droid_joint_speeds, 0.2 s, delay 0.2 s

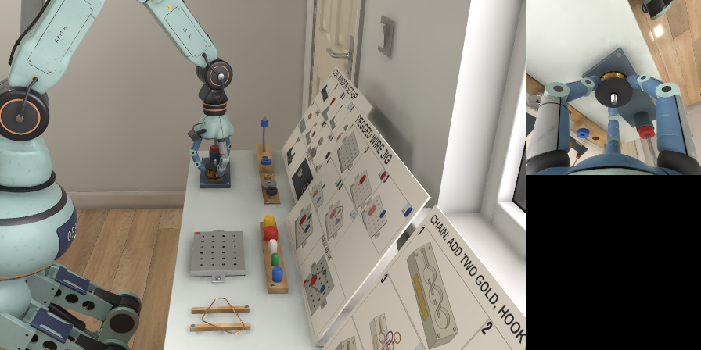R joints -17 17 116 -5 36 -95, 384 129 803, -1 1 -100, -44 90 1, 42, tips 0 -28 146, 26 15 146, -25 15 145. Torso joints 156. Base. Camera 422 -1190 1357, 6 91 -40, 100 -6 2

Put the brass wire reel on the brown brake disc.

[0.00, 0.04, 0.00, 0.00, -0.04, 0.00, 0.81, 0.000, 0.000, 0.000, 0.000, 0.000, 0.000, 0.000, 0.000, 0.000, 0.000, 0.000, 0.000, 0.00]
